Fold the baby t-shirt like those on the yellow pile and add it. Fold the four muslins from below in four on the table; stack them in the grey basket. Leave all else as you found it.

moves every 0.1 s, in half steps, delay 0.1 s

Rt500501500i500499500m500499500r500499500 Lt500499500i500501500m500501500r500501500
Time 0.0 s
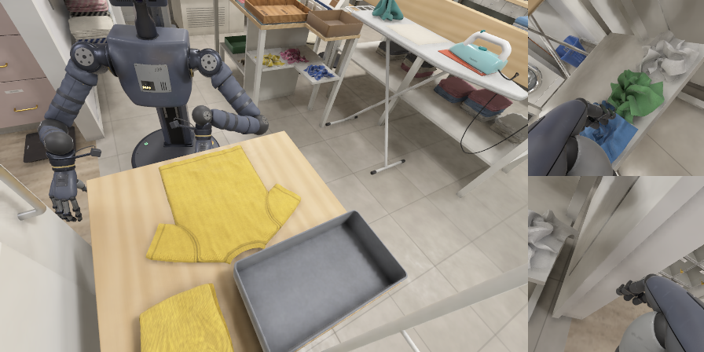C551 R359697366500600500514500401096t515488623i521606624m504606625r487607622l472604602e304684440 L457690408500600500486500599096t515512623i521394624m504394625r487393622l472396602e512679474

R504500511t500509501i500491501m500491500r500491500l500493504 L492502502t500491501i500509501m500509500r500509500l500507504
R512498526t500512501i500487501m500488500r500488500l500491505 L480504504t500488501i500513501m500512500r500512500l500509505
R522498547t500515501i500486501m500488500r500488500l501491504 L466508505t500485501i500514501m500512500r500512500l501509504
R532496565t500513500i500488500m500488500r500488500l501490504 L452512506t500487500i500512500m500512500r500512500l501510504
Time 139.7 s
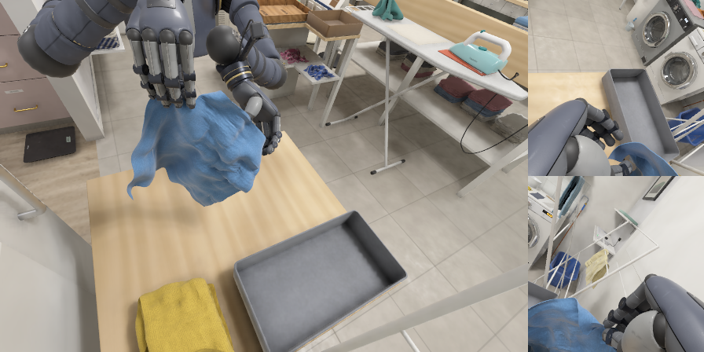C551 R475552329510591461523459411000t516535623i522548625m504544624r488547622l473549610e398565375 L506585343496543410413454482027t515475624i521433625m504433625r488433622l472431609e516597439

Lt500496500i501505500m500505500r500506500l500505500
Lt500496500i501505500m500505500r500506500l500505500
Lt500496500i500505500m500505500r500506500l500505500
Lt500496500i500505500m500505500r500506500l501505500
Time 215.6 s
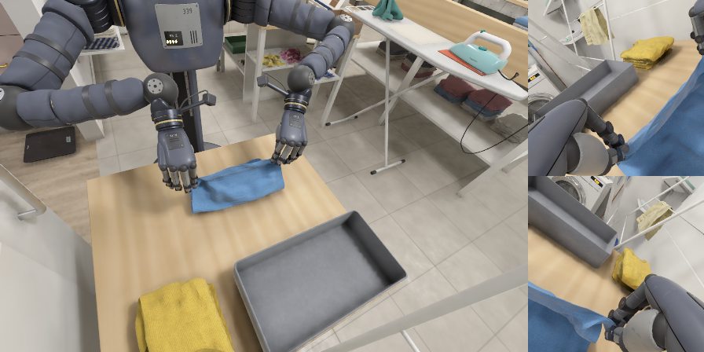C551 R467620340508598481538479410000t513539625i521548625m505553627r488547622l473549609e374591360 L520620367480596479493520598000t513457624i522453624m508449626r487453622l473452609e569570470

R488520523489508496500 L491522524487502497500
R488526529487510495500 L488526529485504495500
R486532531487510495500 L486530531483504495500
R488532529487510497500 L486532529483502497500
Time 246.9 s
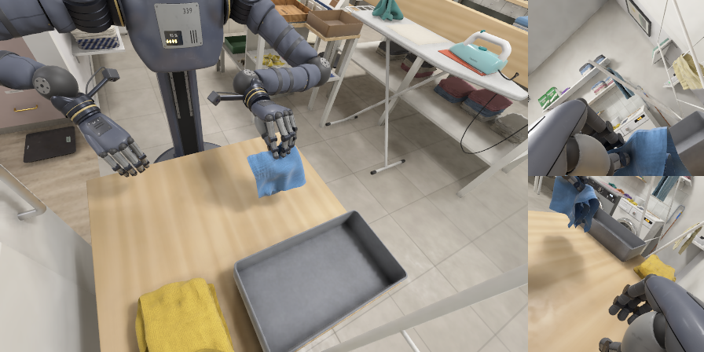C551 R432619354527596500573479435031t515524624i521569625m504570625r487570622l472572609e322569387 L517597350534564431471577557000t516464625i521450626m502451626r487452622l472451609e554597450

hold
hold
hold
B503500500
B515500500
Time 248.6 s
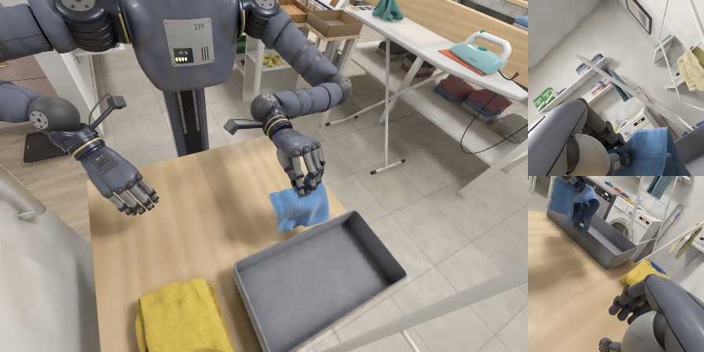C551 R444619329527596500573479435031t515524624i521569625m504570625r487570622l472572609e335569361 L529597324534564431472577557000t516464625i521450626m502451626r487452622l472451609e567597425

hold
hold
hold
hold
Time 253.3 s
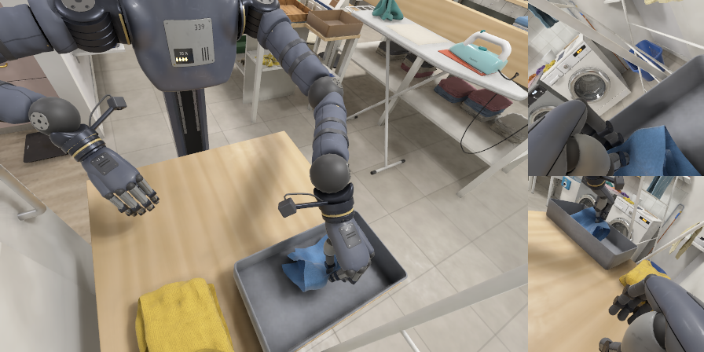C551 R444619329527596500573479435031t515524624i521569625m504570625r487570622l472572609e335569361 L549624290507599486456516588000t516464625i521450626m502451626r487452622l472451609e550586399

L512528477493500497500
L510532478493500497500
L509534482493500497500
L507538486493500497500
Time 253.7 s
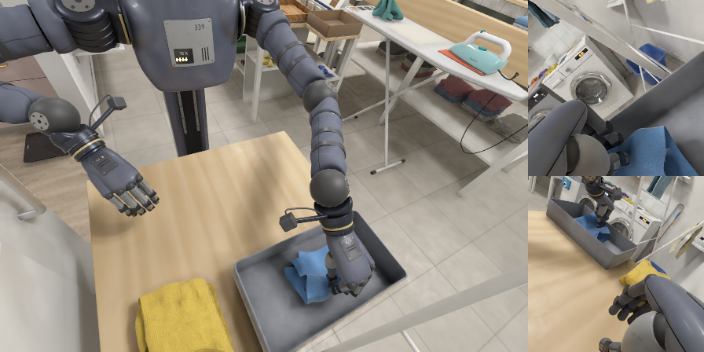C551 R444619328527596500573479435031t515524624i521569625m504570625r487570622l472572609e335569361 L552630285509598482457521588000t516464625i521450626m502451626r487452622l472451609e546588397

L504538491493500497500
L504532497
L502522500
hold
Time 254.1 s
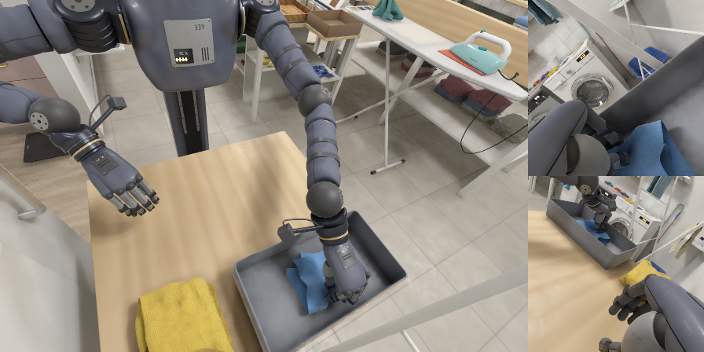C551 R444619328527596500573479435031t515524624i521569625m504570625r487570622l472572609e335569361 L553636284511597478457525587000t516464625i521450626m502451626r487452622l472451609e544591396

L500510502
hold
hold
hold
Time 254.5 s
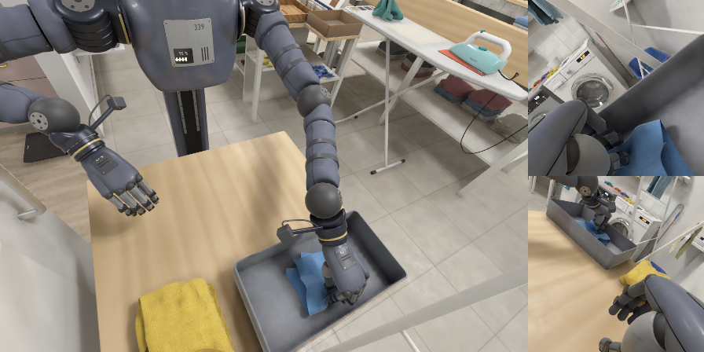C551 R444619328527596500573479435031t515524624i521569625m504570625r487570622l472572609e335569361 L553637283511597478457525587000t516464625i521449626m502451626r487452622l472451609e543592396

hold
hold
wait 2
L500498502t505460479i497523488m503511494r500499500l500499500
L499496504t502476490i499510495m502502497r500493501l499493501
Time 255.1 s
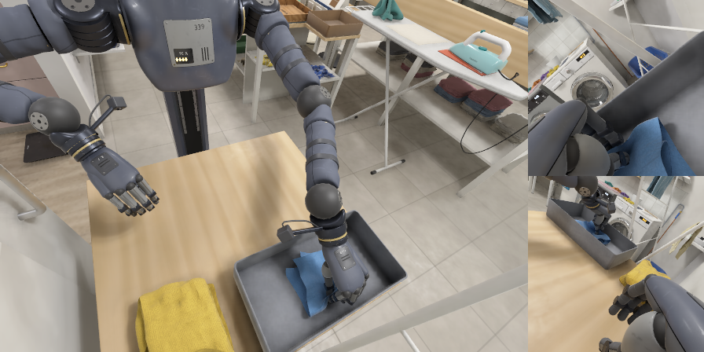C551 R444619328527596500573479435031t515524624i521569625m504570625r487570622l472572609e335569361 L553638284511597478457524587000t516464625i521449626m502451626r487452622l472451609e543592396

L499494504t500499498i500491500m502488500r499483502l499486501
L498494502t499509500i499485501m501485500r500487500l500485500
L498494502t499513501i499483500m502485500r501492499
L498492502t499511501i500491499m501492500r501495499l501493499
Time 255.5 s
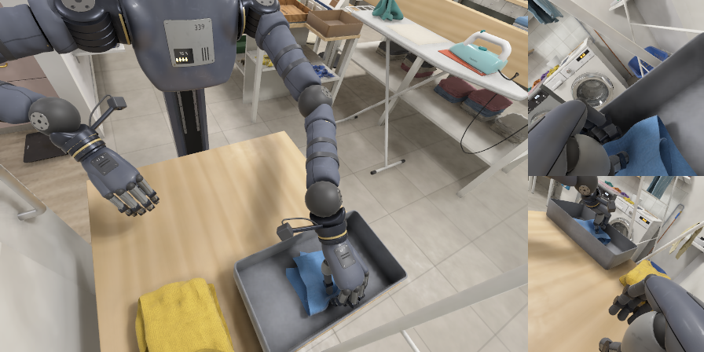C551 R444619328527596500573479435031t515524624i521569625m504570625r487570622l472572609e335569361 L552637284511597478457524587014t515466624i521438626m503438626r487438623l472436610e544592397

L501492504t500504500i500498499
L500490502
L498480502502500502500i500501500m500501500
L498466502507500503500
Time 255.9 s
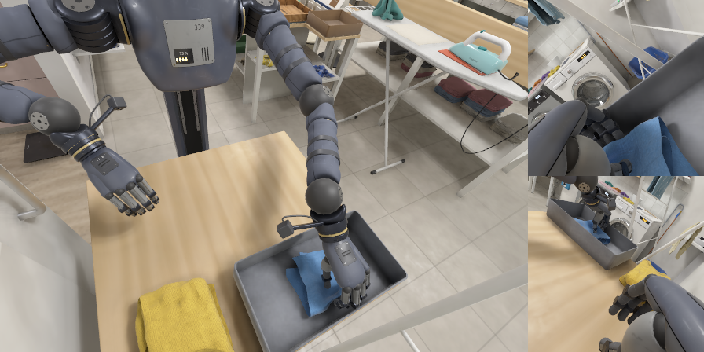C551 R444619328527596500573479435031t515524624i521569625m504570625r487570622l472572609e335569361 L552635285511597478457524587026t515473624i521433625m504433626r488434622l473431609e545592397

L501450506509500504500t500499500e511464492
L504440509513502505500
L508438521518504509500
L508442531520506510500
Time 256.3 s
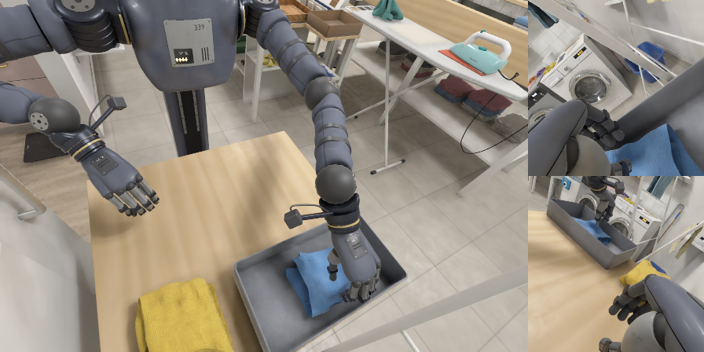C551 R444619328527596500573479435031t515524624i521569625m504570625r487570622l472572609e335569361 L552624287507599486457516589025t515473624i521433625m504434625r488434622l473431609e547585396

L511446543520508510500
L512448549520508508500
L513452552520508508500
L509456553520510508500
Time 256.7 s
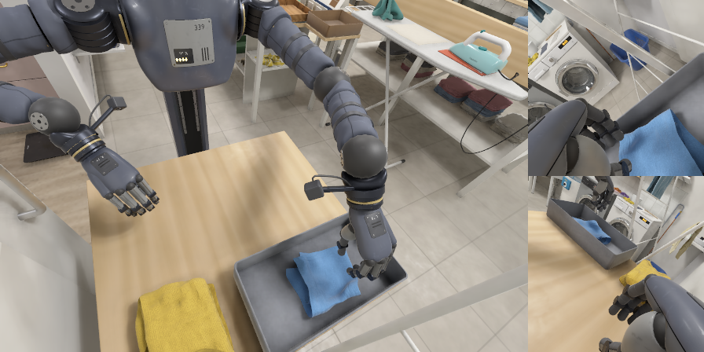C551 R444619328527596500573479435031t515524624i521569625m504570625r487570622l472572609e335569361 L555612297500600501461499592024t515472624i521433625m504434625r488434622l473431609e552579398

L505462556522512508500
L503464556522512508500
L501474545518510507500
L501484533511508504500
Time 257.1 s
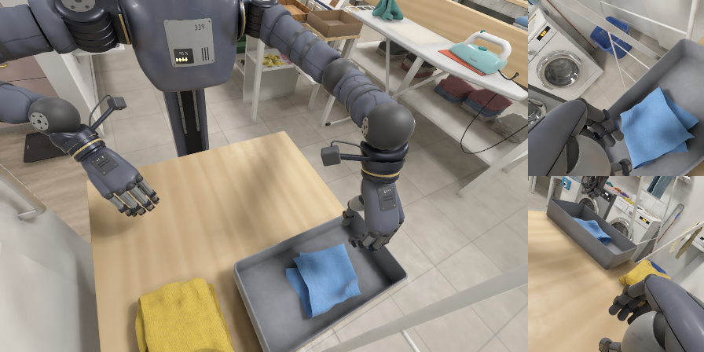C551 R444619328527596500573479435031t515524624i521569625m504570625r487570622l472572609e335569361 L555604309495599516469484594024t515472624i521433625m504434625r488434622l473431609e557574401

L499492516507504503500
hold
hold
hold
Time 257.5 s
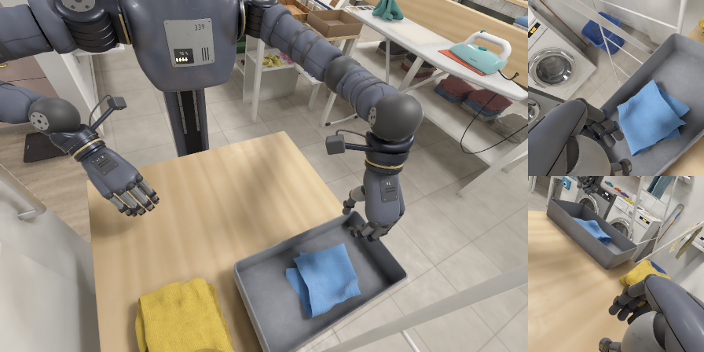C551 R444619328527596500573479435031t515524624i521569625m504570625r487570622l472572609e335569361 L555603312494598520472479594024t515472624i521433625m504434625r488434622l473431609e558573402

L495502497498506498500
L489504494497514496500
L483506489495522497500
L478510484493528495500
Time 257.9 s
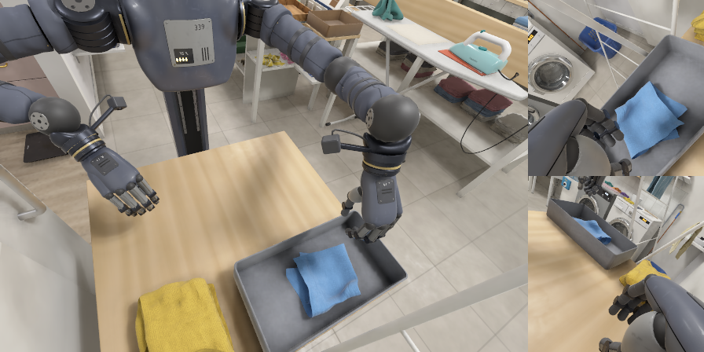C551 R444619328527596500573479435031t515524624i521569625m504570625r487570622l472572609e335569361 L554603311497598519478481596024t515472624i521433625m504434625r488434622l473431609e558574402

L476514484493530493500
L474516485491530494500
L474516485491530496500
L474518485493530495500e496508499
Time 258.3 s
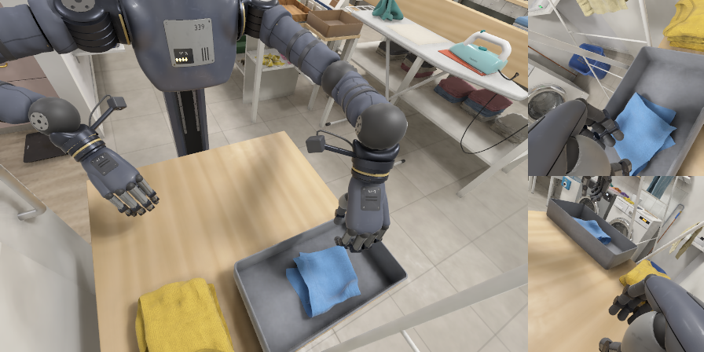C551 R444619328527596500573479435031t515524624i521569625m504570625r487570622l472572609e335569361 L549607308505599513500487599024t515472624i521433625m504434625r488434622l473431609e557576402

L474520485493530495500e496508499
L475522487493530493500
L475522487493530495500
L474524485491532496500
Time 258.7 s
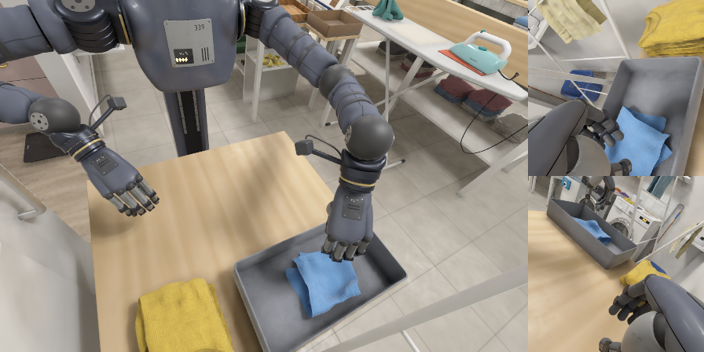C551 R444619328527596500573479435031t515524624i521569625m504570625r487570622l472572609e335569361 L544611304511599506522492597024t515472624i521433625m504434625r488434622l473431609e556578401

L474526485491532496500
L475530487493530495500
L475534487493530497500
L472536485491530498500
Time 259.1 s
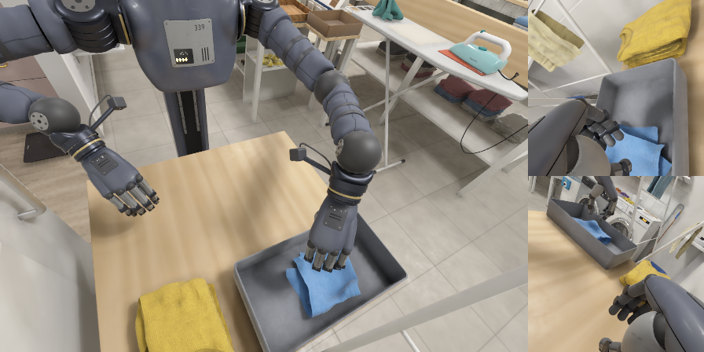C551 R444619328527596500573479435031t515524624i521569625m504570625r487570622l472572609e335569361 L539616301514599498541496591024t515472624i521433625m504434625r488434622l473431609e553582400

L472540485491530498500
L474540485493530495500
L479534488495524497500
L484522493496516499500
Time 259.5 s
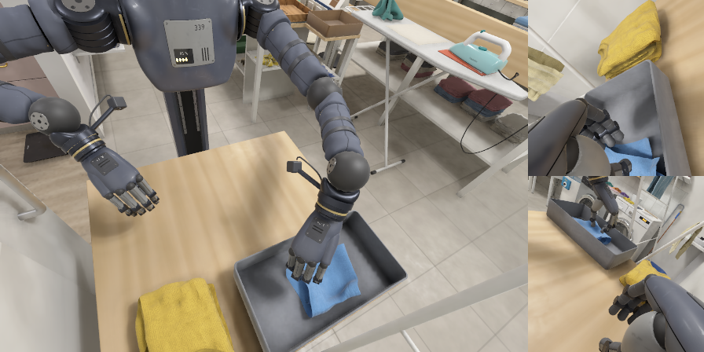C551 R444619328527596500573479435031t515524624i521569625m504570625r487570622l472572609e335569361 L533625297516598489562499578024t515472624i521433625m504434625r488434622l473431609e549586398

L493510497496508499500
hold
hold
L500500500
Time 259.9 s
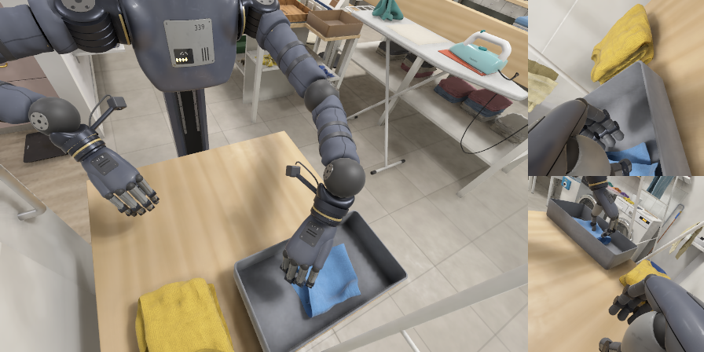C551 R444619328527596500573479435031t515524624i521569625m504570625r487570622l472572609e335569361 L531627296516598486566500575024t515472624i521433625m504434625r488434622l473431609e548588397

L498502500
L498512500
L496522499
L495526497
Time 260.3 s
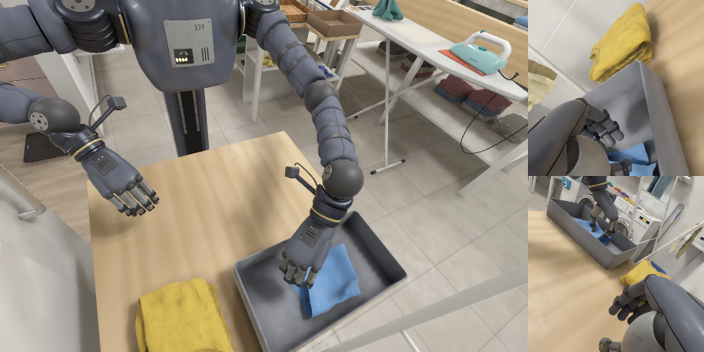C551 R444619328527596500573479435031t515524624i521569625m504570625r487570622l472572609e335569361 L531629296516598486566500575024t515472624i521433625m504434625r488434622l473431609e547588397

L495526497
L496526499
L496526499
L498516498
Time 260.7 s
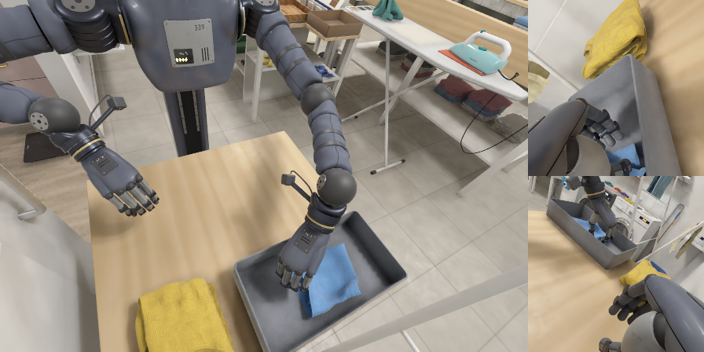C551 R444619328527596500573479435031t515524624i521569625m504570625r487570622l472572609e335569361 L530635296516598486566500575024t515472624i521433625m504434625r488434622l473431609e546591397

hold
hold
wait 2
L500502502
L500506500
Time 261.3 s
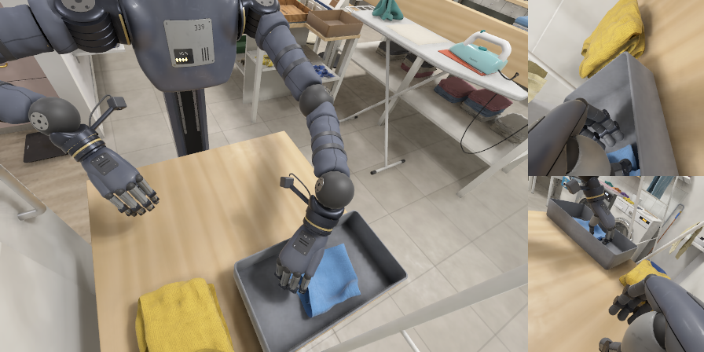C551 R444619328527596500573479435031t515524624i521569625m504570625r487570622l472572609e335569361 L530636295516598486566500575024t515472624i521433625m504434625r488434622l473431609e545591397

L500510500
L500512500
L500512500
L500512500
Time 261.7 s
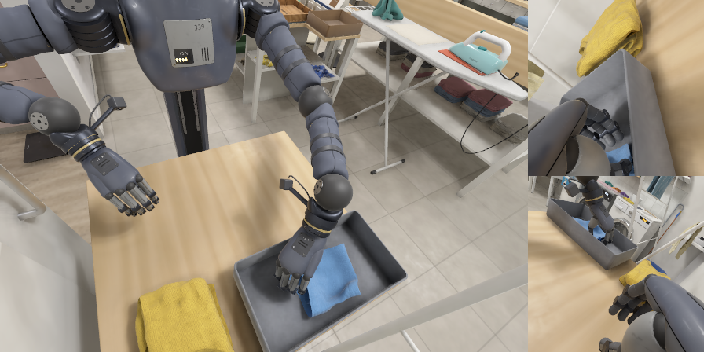C551 R444619328527596500573479435031t515524624i521569625m504570625r487570622l472572609e335569361 L530638295516598486566500575024t515472624i521433625m504434625r488434622l473431609e544592397

L500510500
L500508500
hold
L500506502502500500500
hold
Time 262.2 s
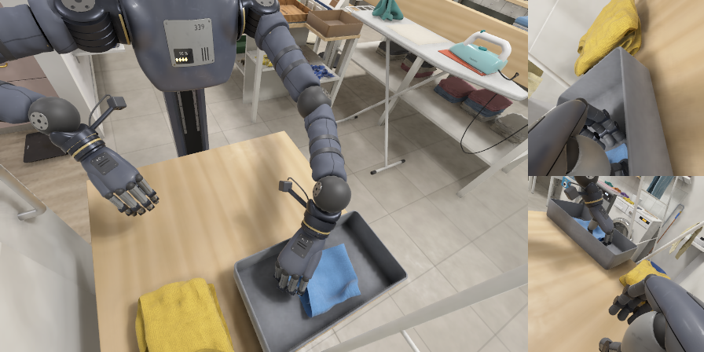C551 R444619329527596500573479435031t515524624i521569625m504570625r487570622l472572609e335569361 L530640295515598486566501575024t515472624i521434625m504434625r488434622l473431609e544593397

hold
L500506500t500495500i500504500m500505500r500506500l500505500
L500506498
L498506498m500506500r500506499l500505500
L498506498t500496500i500504500m500506500r500506499l500504500
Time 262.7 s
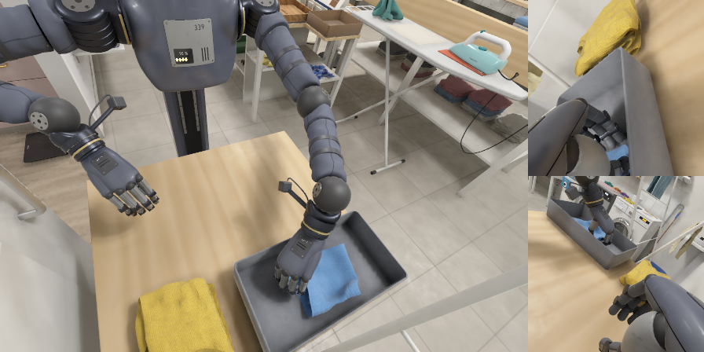C551 R444619329527596500573479435031t515524624i521569625m504570625r487570622l472572609e335569361 L529640295515598486566501575016t515468624i521436625m504438626r488439622l472436609e543593397

Lt500496500i500504500m500505500r500506500l500504500
L500506498t500496500i500504500m500506499l500504500
L500506498t499496500i501505500m500506500r500505500l500504500
L500506498t499496500i501505500r500505500l500504500
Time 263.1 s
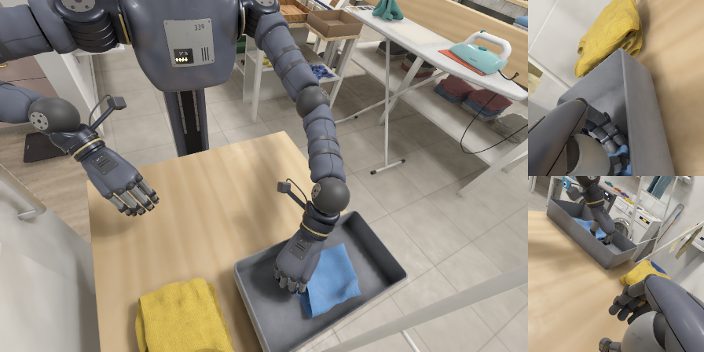C551 R444619329527596500573479435031t515524624i521569625m504570625r487570622l472572609e335569361 L529640294515598486566501575007t516464624i520440625m504445625r488445622l472441609e543592396

Lt500495500i500505500m500505500r500505500l500505500
Lt500495500i500506500m500506500r500505500l500505500
Lt500495500i500506500l500505500
Lt500494500i500507499l501505500
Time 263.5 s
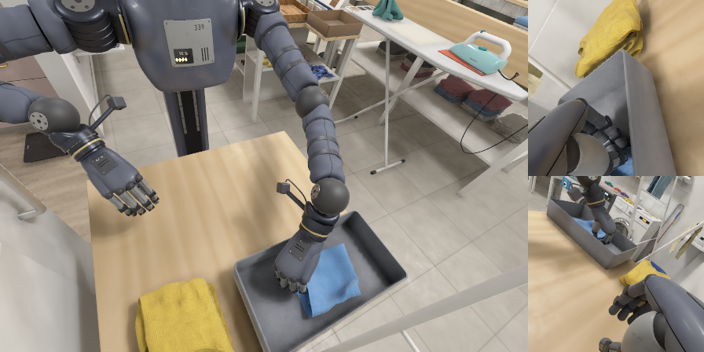C551 R444619329527596500573479435031t515524624i521569625m504570625r487570622l472572609e335569361 L528639294515598486566501575000t515459625i521445626m504451626r487451622l472447609e542592395

Li500508498
Lt501491496i499508497m500504497
Lt503473489i498517493m500508495l500501500
Lt505459479i497524489m501512493
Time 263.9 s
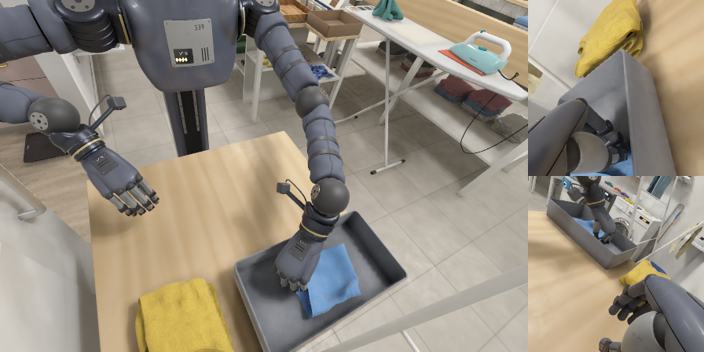C551 R444619329527596500573479435031t515524624i521569625m504570625r487570622l472572609e335569361 L528639294515598486566501575000t515458626i521448626m504452626r488453622l473451609e542592396

L502498502t506457476i497526487m502512493
L502490500t507460476
L502476498m502512493
L502466498
